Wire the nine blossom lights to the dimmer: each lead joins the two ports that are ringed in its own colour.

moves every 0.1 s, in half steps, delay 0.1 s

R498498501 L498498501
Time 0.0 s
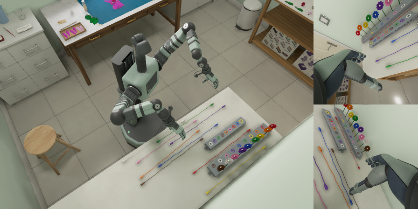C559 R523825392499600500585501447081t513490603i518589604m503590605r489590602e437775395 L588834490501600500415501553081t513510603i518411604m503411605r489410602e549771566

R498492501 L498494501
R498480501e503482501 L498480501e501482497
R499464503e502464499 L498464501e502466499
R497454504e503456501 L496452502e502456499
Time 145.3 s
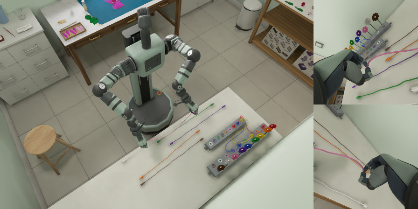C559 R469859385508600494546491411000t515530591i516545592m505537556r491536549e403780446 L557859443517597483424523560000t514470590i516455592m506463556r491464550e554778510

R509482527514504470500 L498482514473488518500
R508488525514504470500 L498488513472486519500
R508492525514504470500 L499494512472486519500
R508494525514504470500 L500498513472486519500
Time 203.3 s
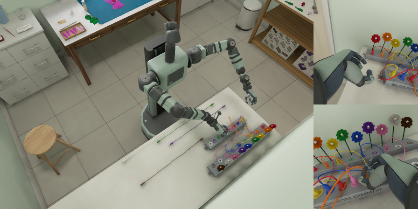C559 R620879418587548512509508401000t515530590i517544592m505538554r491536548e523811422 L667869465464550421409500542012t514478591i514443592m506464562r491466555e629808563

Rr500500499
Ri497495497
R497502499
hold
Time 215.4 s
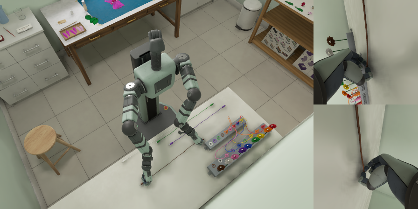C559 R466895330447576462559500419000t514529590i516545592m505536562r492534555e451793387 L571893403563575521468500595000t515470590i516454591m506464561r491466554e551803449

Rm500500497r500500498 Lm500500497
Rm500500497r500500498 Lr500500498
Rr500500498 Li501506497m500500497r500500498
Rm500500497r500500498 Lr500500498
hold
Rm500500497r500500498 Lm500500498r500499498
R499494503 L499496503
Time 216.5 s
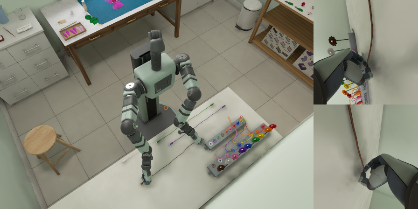C559 R467889330450579464558499418000t515529590i516545592m506537553r492535548e446786389 L570888402560577520466502594000t515470590i516454591m506463553r491465548e553797449

R515418517511504474500t500504499m500500502e438450523 L489424497476488519500m500500502r500500501e533446516
R516430519513506473500r500500501e440462524 L493432495474484520500r500500502e535456520
R516446519515506472500m500500502r500500501 L499448498474484520500e530462518
R516458519514504470500 L502460499474486520500e518458518
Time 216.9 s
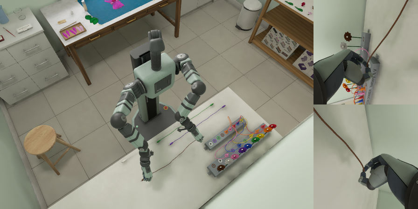C559 R470875333464589472555496417000t515530591i516545592m506537555r492535548e436778393 L567875401549587512457512590000t514470591i516455592m506463555r491465549e558788452

R516462519512504471500 L503464501473484521500e516462519
R515464519512504471500 L502464504473484521500
R517464520514504470500 L502464504474486520500
R517466520515504472500 L505466504474486520500e515468519
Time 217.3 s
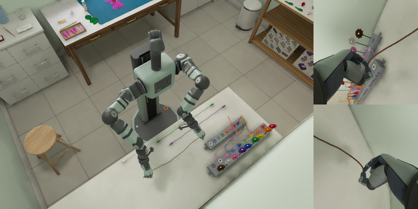C559 R474867337484597482551493414000t514530591i516545592m506537556r492535549e424776398 L567866400534594498444522580000t514470591i516455592m506463555r491464549e563780457

R515466519515506472500 L504468503473484521500e510468520
R513466520514506470500 L502468504473484521500
R515468519514504470500 L502468504474486520500
R515472519514504470500 L505472504474486520500
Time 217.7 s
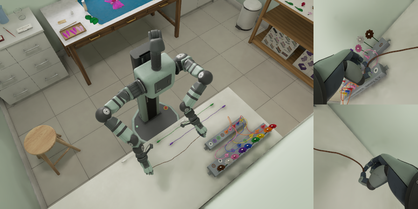C559 R479859342505600494546492412000t514530591i516545592m506537556r492535549e414777402 L567859399519596481432527568000t514470591i516455592m506463555r491464549e567774462

R514478518512504471500 L504478503473484521500
R513486516512506471500 L502486504473484521500
R511492517515506472500 L502492504474486520500
R511494517515504472500 L502496504474486520500
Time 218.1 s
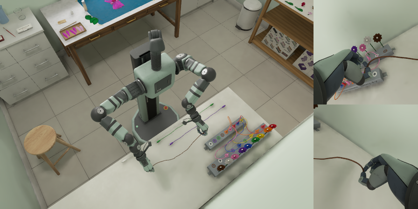C559 R482854345528596503541491409000t514530591i516545592m506537556r492535549e406783405 L567854399507593463420528554000t514470590i516455592m506463555r491464549e572772465

R511494517514504470500 L502496504474484520500
R511496517514504470500 L501496506474484520500
R511496517512504471500 L500496504473486521500
R512496519512506471500e479552511 L502496504473486521500e495504496
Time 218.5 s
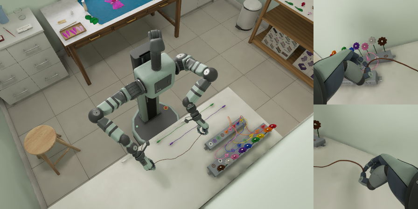C559 R486853349548587512536493407000t514530591i516545592m506537556r492535549e400792407 L567853399498584446411523539000t514470590i516455592m506463555r491464549e575774466

R512496519514506470500e480556513 L502498504473484521500
R509498518514504470500e484550513 L499496503473484521500e486502489
R511496517514504470500 L500496504474484520500e477498487
R511496517513504473500 L502496504474484520500e477500485
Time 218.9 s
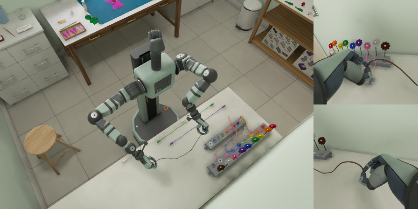C559 R489852352567572518531495405000t514530591i516545592m506537556r492535549e395804411 L567852398493570429404515525000t514470590i516455592m506463555r491464549e574775465

R511498517513504473500 L502498504474486520500e476506483
R511498517511504474500e495516507 L501498502477488516500e468502483
R507496514508504480500e496508505 L501498502482490514500e464498483
R503498510505502488500 L499498503487492509500
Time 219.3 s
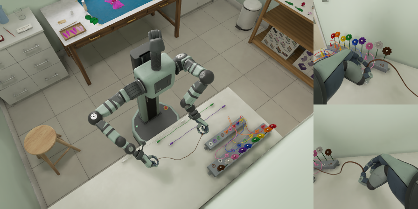C559 R492851355581554522527499404000t514530591i516545592m506537556r492535549e393811413 L567852398491555417401504513000t514470590i516455592m506463555r491464549e568774461

R501496506 L500498504
hold
R500496504500500500500
R500496504
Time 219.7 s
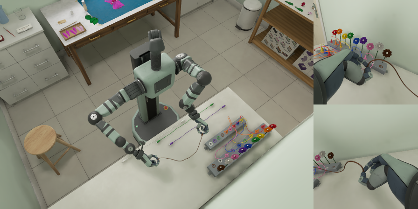C559 R493851356584550522526500403000t514530591i516545592m506537556r492535549e393811414 L567851398492549413400500509000t514470590i516455592m506463555r491464549e565775460

hold
hold
hold
hold
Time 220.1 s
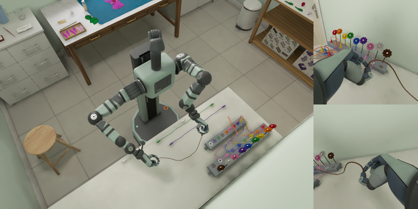C559 R493851356584549522526500403000t514530591i516545592m506537556r492535549e393811414 L567851398492549413400501509000t514470590i516455592m506463555r491464549e565775460

hold
R504504500500498500500 L509504482501498502500
R510510497500494500500e527440466 L520510460499494503500
R515514494498492501500 L531516439500492504500e505522493
R520516492498490501500 L538520422500490504500e500528487
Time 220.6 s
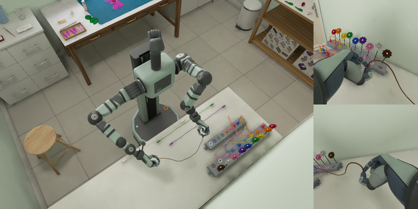C559 R494853355583549524528500404000t514530591i516545592m506537556r492535549e395805410 L569852393494549413400500507000t514470590i516455592m506463555r491464549e566776460

R524520490500486500500 L541522414498490505500i501504498m500500501e494540480
R529526487500484500500 L540522412498490505500t501496498
R531528486500482500500 L540522412500490504500t501495498i501505498m500500499r500500499
R534528487500482500500 L539526414500490504500i501505497r500500498
